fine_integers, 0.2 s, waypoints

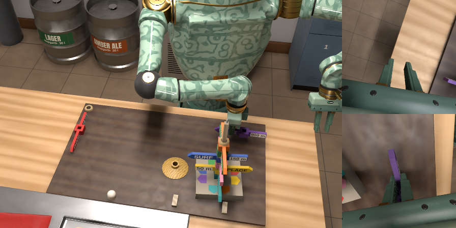R 411 -3 840, 0 0 -100, -97 26 0, 9. L 492 280 916, 34 -5 -94, -14 -99 0, 24. Base. Camera 1270 -294 1890, -67 6 -74, 9 100 -1
41121,-299,84028,-19093,24883,1,883,49153,27977,91623,30625,-2230,5477,2382,0,0,0

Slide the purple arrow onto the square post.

42074,-3866,93297,-19112,24899,11,0,49140,27972,91632,30635,-2218,5495,2382,-20,-17,3
